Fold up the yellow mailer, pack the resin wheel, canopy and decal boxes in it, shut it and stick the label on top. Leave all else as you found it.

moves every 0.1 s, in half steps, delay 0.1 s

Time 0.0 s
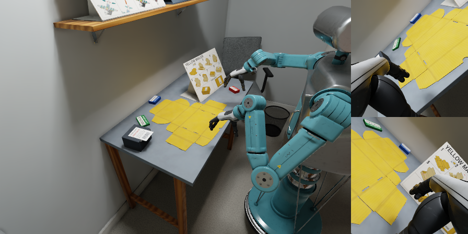C537 R584644508500600500415500553096t515488623i521606624m504606625e659617540 L550653417500600500585500447096t515512623i521394624m504394625e575656353

hold
R500506500e495528493 L500506500
R498516500e488570479 L500518500e501520504
R498526500e484596470 L498524502e500528508
R500520502e482590468 L498520502e496522507
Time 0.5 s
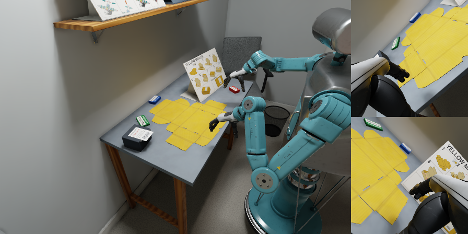C537 R583647508500600500415500553096t515488623i521606624m504606625e657629536 L549657418500600500585500447096t515512623i521394624m504394625e575659353

R502508500e486562471
Re491528482 L500500500500500500500
hold
hold
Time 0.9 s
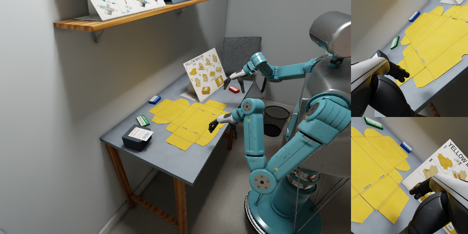C537 R584648508500600500415500553096t515488623i521606624m504606625e655637532 L549657418500600500585500447096t515512623i521394624m504394625e575661354

hold
B500505500
B499517500
B499533501
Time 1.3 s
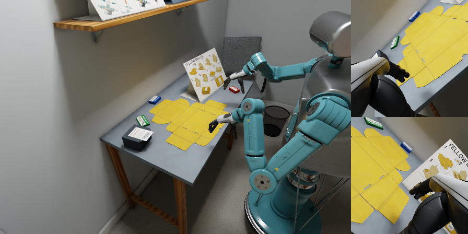C537 R583648507500600500415500553096t515488623i521606624m504606625e655637531 L549657417500600500585500447096t515512623i521394624m504394625e574661353

B498546501
B498553501
B498556501
B498554502
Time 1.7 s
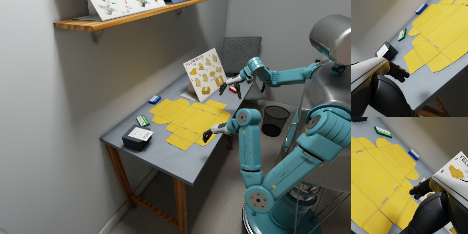C537 R572648488500600500415500553096t515488623i521606624m504606625e646637515 L538658398500600500585500448096t515512623i521394624m504394625e565661337

R500500500 B498548501
B498537501
B499523501
hold
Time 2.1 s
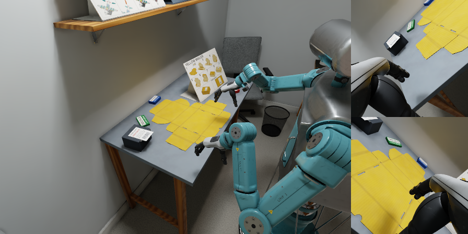C537 R562648470500600500415500552096t515488623i521606624m504606625e634637497 L528658380500600500585500448096t515512623i521394624m504394625e555661318

hold
hold
hold
hold
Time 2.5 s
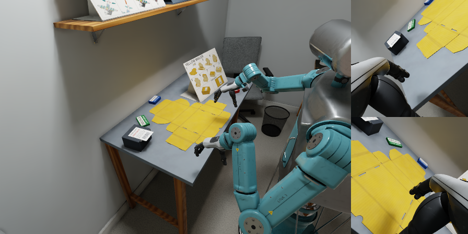C537 R562648470500600500415500552096t515488623i521606624m504606625e634637495 L528658380500600500585500448096t515512623i521394624m504394625e554661316

hold
hold
R480518541505488505500t500503501i500497501m500497500 L475508542501512506500t500497501i500503501m500503500e475482501
R457534581513474509500t500508501i500492501m500491500 L450516584502524513500t500492501i500508501m500509500e464476517
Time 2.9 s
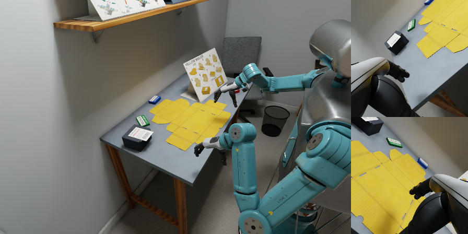C537 R560649473499600501413498549096t515488623i521605624m504606625e636637496 L526658383498600500583502445096t515511623i521395624m504394625e552659316

R448542604516470511500t500512501i500489501m500488500 L443520603501528516500t500488501i500511501m500512500
R450542604516468511500t500512500i500488500m500488500 L443518603503530517500t500488500i500512500m500512500
R451542600516468511500t500511500i500489500m500488500 L443518601505530517500t500489500i500511500m500512500
R451544600516468513500t500512500i500489500m500488500 L441520600505528517500t500488500i500511500m500512500
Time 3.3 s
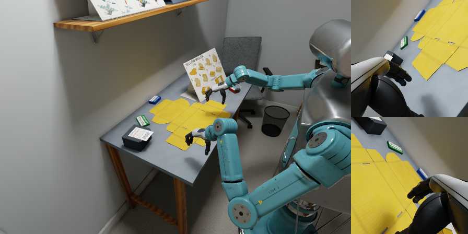C537 R551657492492599510405489530075t515502624i521591626m504592625e643637499 L515662402489599502571509430075t515498624i521409626m504408625e547657323

R451544602516470513500t500505500i500498500m500499500 L441520600503528517500t500495500i500502500m500501500
R450542604516470513500t501516499i500491500m500496500 L443518601503530517500t500484499i500509500m500504500
R449542602516468513500t500503500i500496500m500495500 L443518601505530517500t500497500i500504500m500505500
R451542600516470513500t500501500m500495500 L441520602505530517500t500499500m500505500
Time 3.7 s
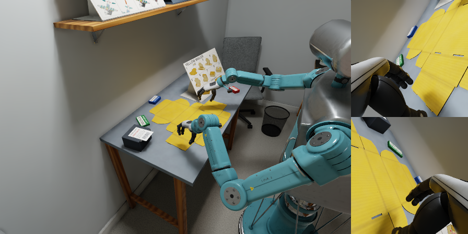C537 R538667517479596518402478503050t516516624i521580626m504583625e642635499 L501666426477597507551518416050t515484624i521420626m504417625e543652339

R458534585514474511500m500497500 L441520602505530517500
R468528567513480509500m500499500 L443518601505530517500m500501500
R482516537 L444518595503528517500
R493504513504498503500 L447518591503528517500
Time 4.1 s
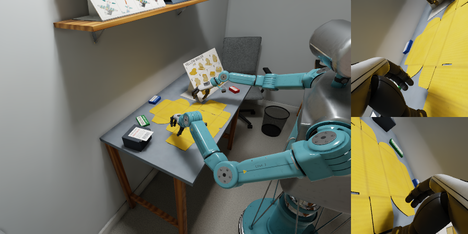C537 R531673531471593521405473487052t515513624i521581626m504580625e634633497 L489670445469594514532524408052t515487624i521419626m504419625e540646350

L455514581503524515500
L462510568504518513500
L475506542502512509500
L491502516
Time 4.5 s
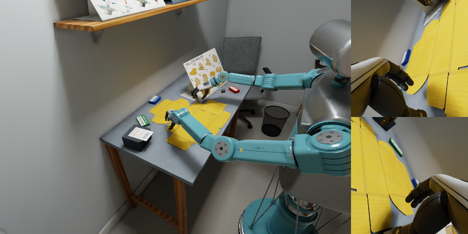C537 R531673531470593522405472487052t516513624i521581626m504580625e633633497 L480673461463591520515527405052t515487624i521419626m504420625e540633368

L497500504
hold
hold
hold
hold
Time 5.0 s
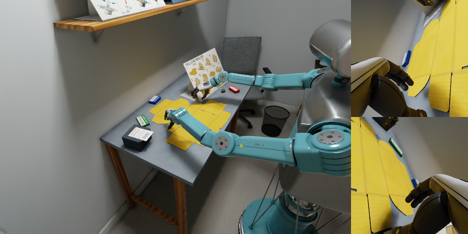C537 R531673531470593522405472487052t516513624i521581626m504580625e633633497 L479673462462590521514527405052t515487624i521419626m504420625e541630372

R502528498 L504526501
R502552498 L508550502
R501548496 L506550501
R501530496 L504530499
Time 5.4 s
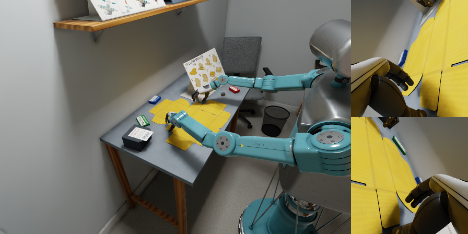C537 R531681531470593522405472487052t515513624i521581626m504580625e632636495 L480681463462590521514527405052t515487624i521419626m504420625e543632374

R504514493 L508514500
R505514487 L511512498e495512485
R505512485498498500500 L513512496e491516474
R507510483 L515510489t506503501
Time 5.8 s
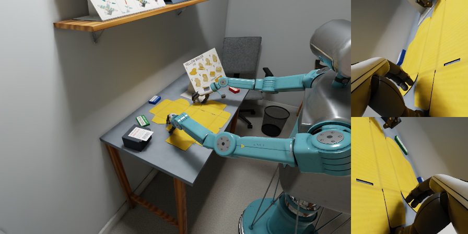C537 R532681529470593522405472486050t510516624i521581626m504580625e634637495 L482681462462590521513528405050t510484624i521419626m504420625e542633371

R511510478t507497501 L519510477500498498500t507504501
R515508468498498500500t508496501 L519510465t508505501
R517508455498496500500t508495501 L522510449500496498500t507507501
R518510442t508494501 L527510436t507508501
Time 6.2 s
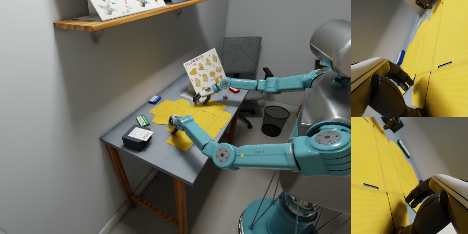C537 R534681523469593522405472484050t512516624i521581626m504580625e639639496 L486681456461590521515528405048t514482624i521419626m504420625e540641360

R518510432498496500500t508494501 L528512424498496498500t507509501e507554414
R517510424498496500500t509494501e535514501 L525512417498494498500t506510500
R516512420498496498500t509495500 L524514411498494498500
R515514417498496498500 L523514409498494498500t504511500
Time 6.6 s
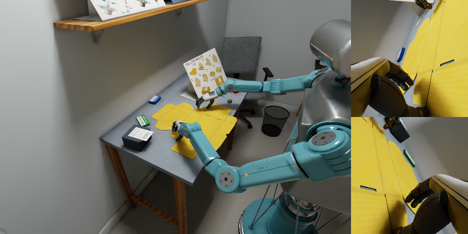C537 R538681508469592521406472482053t514513625i521581626m504580625e646642496 L492681440461590520518528406049t517483624i521419626m504420625e542651342

R512514419498496500500 L520514412t504511500
R511514425496496499500t508496500 L519514418498496498500t503512501
R507514434496496499500 L515514427498496498500t503512501
R505514444 L510514439498496500500t502513501
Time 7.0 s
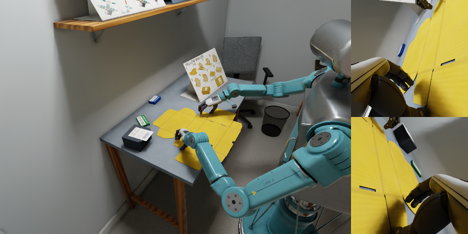C537 R540681493468593520406472479053t516513624i521581626m504580625e649646494 L496681423461590519520528406050t517484624i521419626m504420625e544654325

R504514460498498500500 L507514455t502513500
R503514474t507496501 L504516470498498498500
R503514486 L501516484t501513500
R502514492t506496501 L500516490
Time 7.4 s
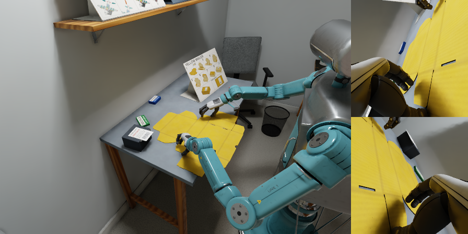C537 R540681487468593520406472478053t516513624i521581626m504580625e649648493 L497681418460590518521528407051t517485624i521419626m504420625e545654320

Lt501514500
hold
R501510496 L497510493
R500488498t506496501 L495488493t501515500
R496466499498498500500t505493500i500503500m500503500 L498464489500502498500t500514499
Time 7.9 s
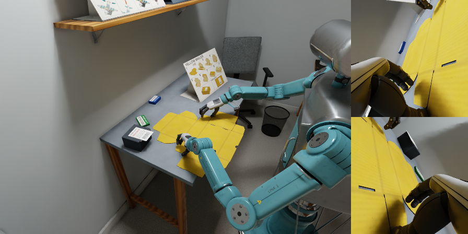C537 R540681487468593520406473478053t518513625i521581626m504580625e649648493 L497680417461590517522528406054t516488625i521419626m504420625e545654319

R481468484497482493500t500490500i500509500m500509500 L531458478505518487500t500504499
R469488463497464483500t495489499i500514500m500514500 L569470463508534473500t499492500
R459500453496454479500t495487500i500516500m500516500 L586480456511540467500t499489501
R459502451496452479500t496486498i500513499m500517499 L590484457511542464500t499491500
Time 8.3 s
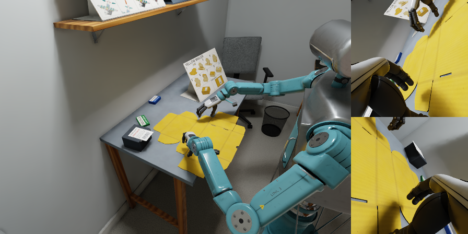C537 R536676482473596513410480462077t518500625i521593626m504592626e642643495 L507673411476594526510529405059t516494624i521419626m504420625e542648311

R461502451496454479500t498490498i500509499m500512500 L590486459514542462500
R459504451496454479500i500506499m500506500 L592488459516540462500
R457504450494454478500 L593490462518536461500
R459504451496454479500 L597496466520534459500
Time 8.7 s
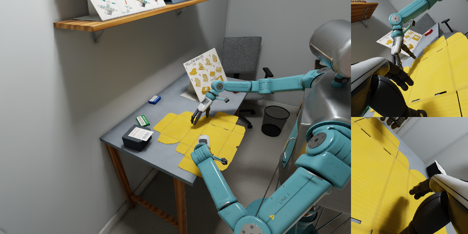C537 R526677469488599501429492430096t515488623i521605624m504606626e618634487 L530670402515591539490541409052t516487624i521419626m504420625e546643297

R466502458497462483500 L606504470526530460500
R474504468498472487500 L611514475534522464500
R487520483500484492500 L605530486541506478500
R497534495 L590542498546488495500
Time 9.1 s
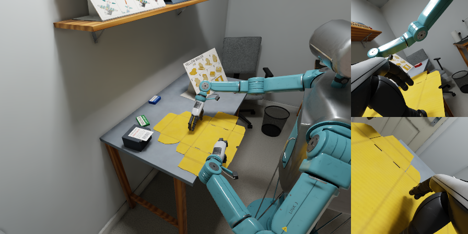C537 R521679462498600498446497416096t515488623i521604625m504606626e601626474 L554672398541573555489564424052t516487624i521419626m504420625e560651290

R502538500500500500500 L566548507543476509500
R502530502 L545546511537472520500
R500518500 L526540511528474524500
L512534513518478520500
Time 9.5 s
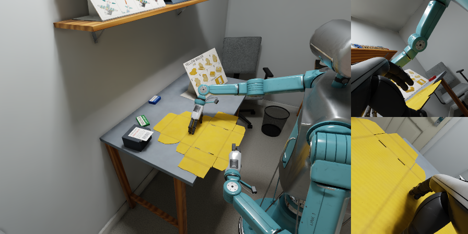C537 R521683462498600497446496416096t515487623i521604625m504606625e601628472 L564680400523558578493581442052t516487624i521419626m504420625e581661290

L498530522510488512500
L485526532503496505500
Rt500502500m500502500 L478516538
Rt500502501 L476506538
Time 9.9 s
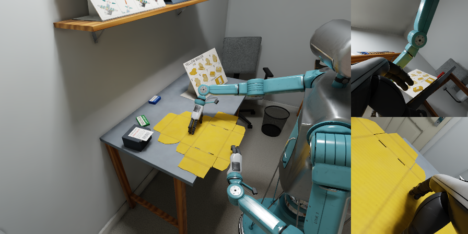C537 R521683462498600497446496416096t515486622i521604625m505605625e601628472 L562686406513554583492584447052t516487624i521419626m504420625e591667296

R502514502t500503501m499502500 L483500525
hold
Rt500503501
Rt500503501
hold
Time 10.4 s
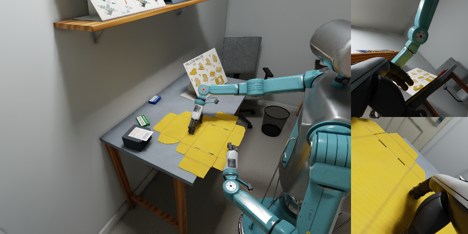C537 R521683462498600497446497416096t515487623i521604625m505606625e601628472 L559686410513554583492584446053t516487624i521419626m504420625e588669301

Rt500504501m499502500
Rm498502501 Lt499500501
L498502502
Rm498502501
hold
Rt500504501 Lt500499500
hold
Lt500499499
Lt500499499
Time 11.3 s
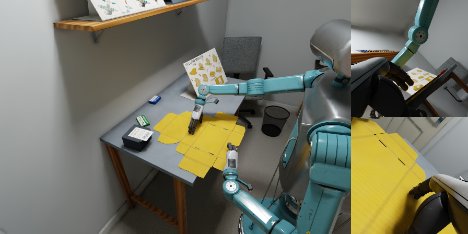C537 R521683462498600497446496416096t515487623i521604625m504606626e601628472 L559686410513554583492584446052t515486624i521419626m504420625e588669301

Rt500505501
Rm499502500
Rt500506501
L500494498
Rm498501500 L505480495
L507466493
L505456495
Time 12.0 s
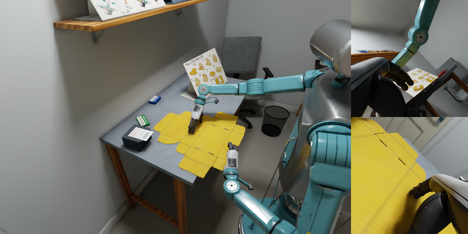C537 R521683462498600498446497416096t516489623i521604625m504608625e600627472 L560684410513554583492584446052t515486624i521419626m504420625e588668300

L500446500498500500500t499500500e470482476
Rm499499500 L491426506e449476478
Rt500504500 L481412513500502500500e432472484
L474408517500504500500e421470496
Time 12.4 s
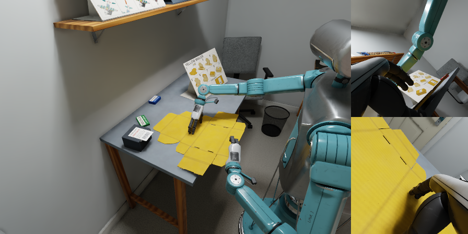C537 R521683462498600498446497416096t515489623i521604625m504608625e600627472 L560672409513555582492583445053t515487624i521419626m504420625e582665295

L467410522498504500500e415468507
Rm500498501 L458414528e413468517
L449420532t500498501
Rm500497501 L442426535498502502500
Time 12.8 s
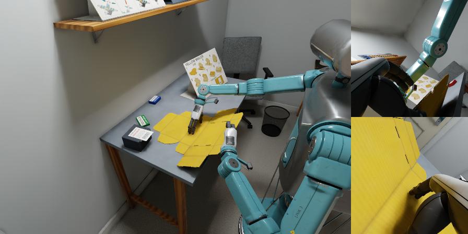C537 R521683462498600498446498416096t515488622i521604625m503608625e600627472 L554652414514556582491583445053t515488624i521419626m504420625e564658295

L437432540
Rt499504501 L434438544
L455462530
Rm501497501 L509512494
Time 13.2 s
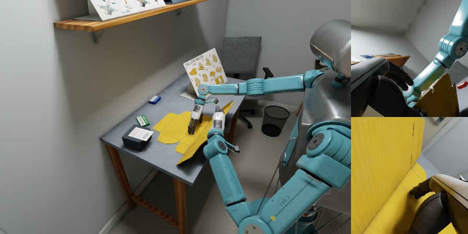C537 R521683462498600498446497416096t516488622i521604625m503608625e600627472 L541637422515557581489582444053t516487625i521419626m504420625e548651305

Rm501497501 L557556462t499497499
L571578453502498500500
L566588458502498498500
Rm501496501 L556598464502498498500e597538464
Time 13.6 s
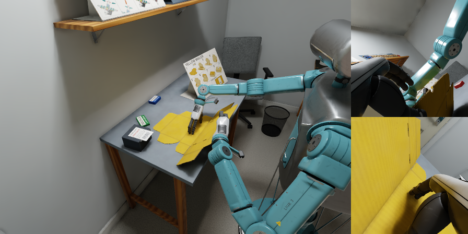C537 R521683462498600498446497416096t516488622i521604625m504607625e600627472 L550648416514557581490582444051t515485624i521419626m504420625e562657296

L545604470502498500500t499500500e600538481
L533608480502498500500t499501500e596538499
R502508498 L523612486t500502500e585534515
R507490493 L512616492500498500500e570530526
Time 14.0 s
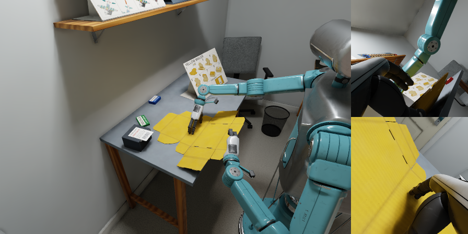C537 R521683462498600498446497416096t515488622i521604625m504607625e600627472 L559670410513555583491584446051t514485624i521419626m504420625e583665296

R520472484500498500500 L507600495500498500500e549524528
R540460473t500499501m500500501 L505554497e524512515
R554466456t500497500m500502499 Le504502503
R548482436t501497500 L500502500
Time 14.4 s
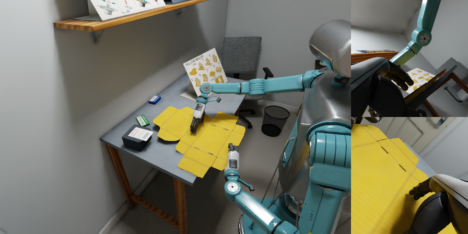C537 R527677457498600498446498416096t515490623i521604625m505604626e610632481 L560686409512554583492584447052t515486624i521419626m504420625e589669300

R535498428m500502499
R530516441
R530528461
R529530475
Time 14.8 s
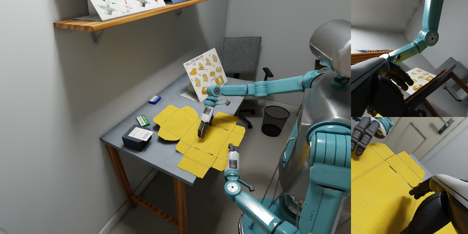C537 R534677445498600498447498416096t515488623i521604625m505606625e614637482 L561687409512554583492584446052t515486624i521419626m504420625e589669300

R524526484e517512506
R512522492
R502520498
R500520498
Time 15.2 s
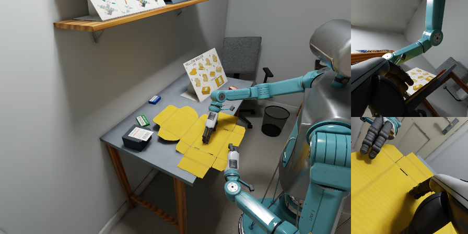C537 R539683441498600498446497416096t515488623i521604625m505606625e618640483 L561686409512555583492584446052t515486624i521419626m504420625e589668300

R502520500
hold
Rm499501501
Rm499502501
hold
Rt500503501 L500490502498500500500
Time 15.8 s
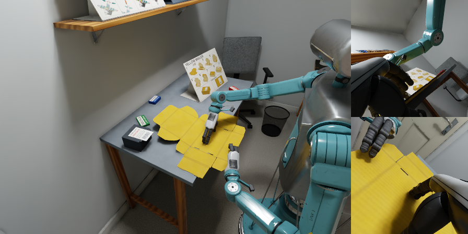C537 R538683441497600498447496416096t515486623i521604625m504605625e618641483 L561686409512555583492584446052t515486624i521419626m504420625e589668300

L501466506494502501500
L497444516485504501500
Rt500503501m499503501 L488432528479506504500e392462478
L476430538479508504500e369454500
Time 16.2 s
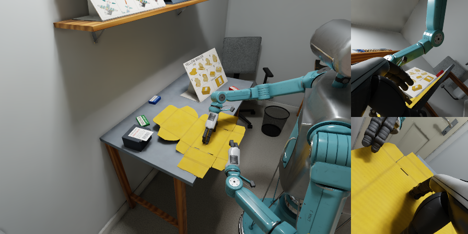C537 R539683441497600498447496416096t515487623i521604625m504605625e618641483 L561680410513559579490581441054t516488624i521419626m504420625e583666297

Rt501504501 L462436545483514505500t498496500
L449452553485526505500t498495501
L436478556487538504500t497494501
R500520500m500503500 L434496554489542502500t497494500
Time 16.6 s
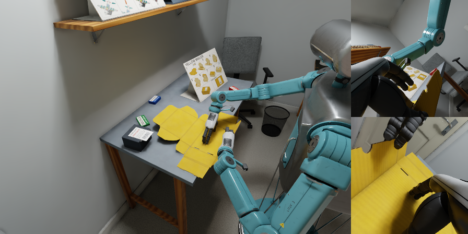C537 R539683441497600497447496416096t514487622i521604625m504606626e618641483 L553667420521571567478570432056t517490625i521419626m504420625e554658308

L447510542493538503500t495494500
Rt502504502 L463514529497528504500t493494499
L481510514t492496499
Rt502505502m500502500 Lt491499499
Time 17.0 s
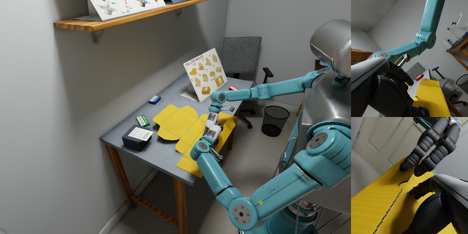C537 R538683441497600498446496416096t514487623i521604625m504607626e618641483 L545669426535574557462567436050t520484625i521419626m504420625e547656322

hold
L505500495502492500500t493503500
L531490478504474499500t493504500
Rt502504501 L555488458509460498500t495506500e548508391
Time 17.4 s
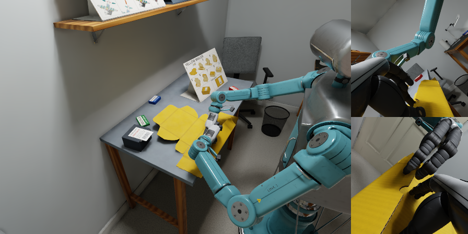C537 R538683441497600498446496416096t515488623i521604625m504607625e618641483 L545669427534574558463567436047t514481624i521419626m504420625e547656322

Rt502504501 L566504444511456496500t498506500
Rm501501499 L549520440502462498500t499505500
Rm501501500 L501518443479474502500t503502500
Rt503505502m501501500 L462514445462484505500t505500500
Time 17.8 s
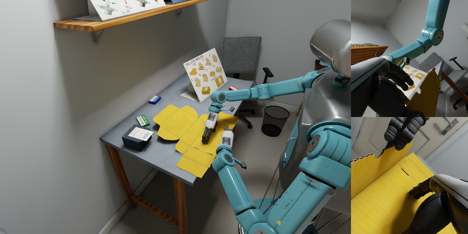C537 R538683441497600498446497416096t515487623i521604625m504607625e618641483 L556669416516572568484570430053t510487624i521419626m504420625e559656298

L447516449454488505500
L451522451452486505500
Rt502506501 L453526452452486507500
L461524460458488506500
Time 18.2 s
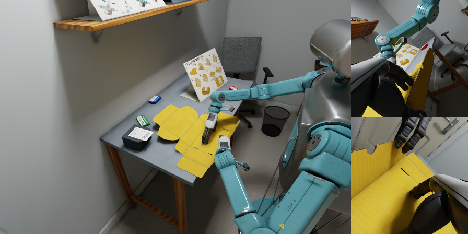C537 R538683441497600498446497416096t515487623i521604625m504607625e618641483 L546673404506590544490544411053t515487624i521419626m504420625e551645291

L478514479
L493504494494498501500
Rm500500501
Rm500499501
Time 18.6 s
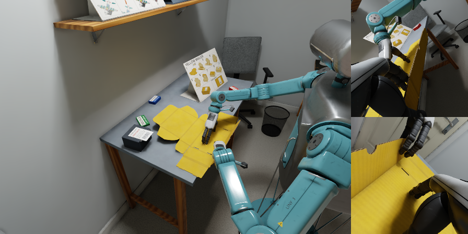C537 R538683441497600498446497416096t515488623i521604625m504608625e618641483 L541677398501596526495526404053t515487624i521419626m504420625e549642292

hold
Rt502504500m500498501
hold
hold
Rt503506502 L498500502500504500500
